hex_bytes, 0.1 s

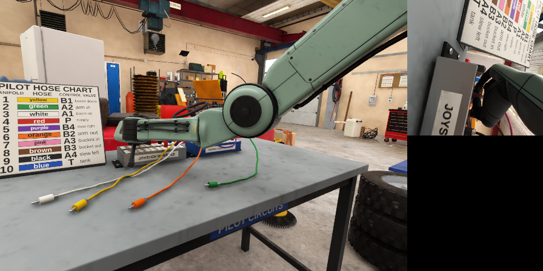R -256 179 811, 23 39 89, -93 -19 33, 0, tips 17 43 127, 26 69 130, 8 54 76, -13 52 68. Camera 1100, 1 18 98, 100 -4 0

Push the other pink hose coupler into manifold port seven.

7D280E7EE80D7FD7E0FFF800800800800800800800800800800800800
